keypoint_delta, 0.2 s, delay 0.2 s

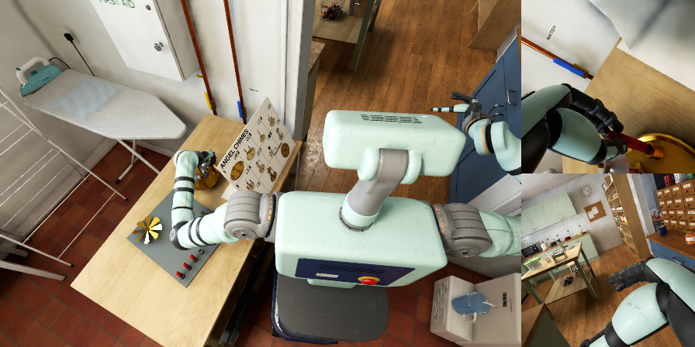R 535 570 617, -52 37 77, 82 -3 57, 81, tips 13 -10 103, 18 89 104, 3 90 105. L -283 921 670, -7 99 14, -48 9 -87, 7, tips 13 -30 105, 20 -49 106, 5 -50 105. Base. Camera 1871, -5 83 55, 100 6 0

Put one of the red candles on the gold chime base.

R500500500 L500503499502499506496501495t500496499i500501500m500501499 B500500500
